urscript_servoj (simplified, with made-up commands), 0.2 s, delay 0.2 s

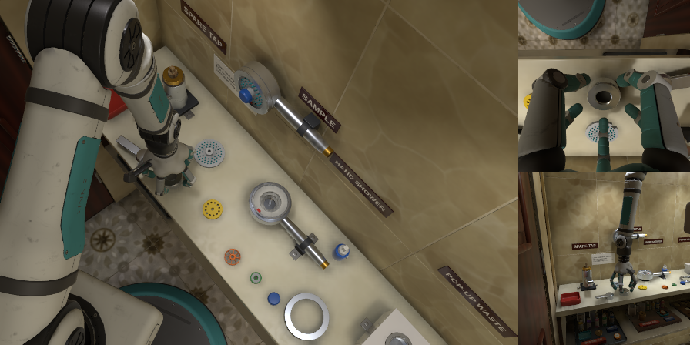R joints -12 57 112 0 10 0, 483 88 38, 0 0 -100, 98 19 0, 75, tips 0 -46 146, 42 -13 146, 26 37 146, -27 37 146, -43 -14 146. Torso joints 855. Camera 140 -204 1073, 39 8 -92, 41 -91 10
servoj([-0.2025, 0.9975, 1.9603, 0.0083, 0.1800, -0.0016])
rq_move(133)
set_thumb([0.000, -0.046, 0.146])
set_index([0.042, -0.013, 0.146])
set_middle([0.026, 0.037, 0.146])
set_ring([-0.027, 0.037, 0.146])
set_little([-0.043, -0.014, 0.146])
set_torso([0.855])

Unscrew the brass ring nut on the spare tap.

servoj([-0.2151, 0.7826, 2.0075, -0.0016, 0.3483, 0.2575])
rq_move(129)
set_thumb([0.000, -0.047, 0.146])
set_index([0.044, -0.014, 0.147])
set_middle([0.027, 0.038, 0.146])
set_ring([-0.028, 0.038, 0.146])
set_little([-0.044, -0.014, 0.146])
